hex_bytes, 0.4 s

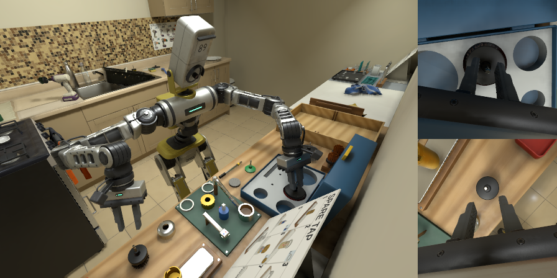R -252 486 326, 3 94 -34, -100 0 -9, 36. L 287 549 507, 15 94 -31, -90 0 -43, 25. Base. Camera 622, -3 55 84, 100 6 0

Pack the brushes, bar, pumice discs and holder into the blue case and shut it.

800800800800800800ABC8697A46298237FF7A3C4B800800800
